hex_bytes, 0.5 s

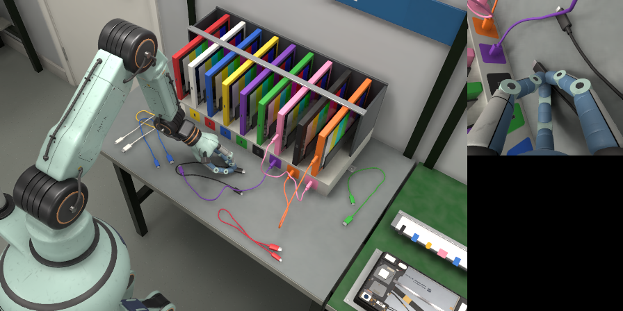R -16 1184 882, 71 68 -19, -66 73 18, 0, tips 0 -6 148, 7 4 148, -7 4 148. Base. Camera 1205, -1 79 62, 100 1 0

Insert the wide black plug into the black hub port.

801719727800800800FFF800800800800800800800800800800800800
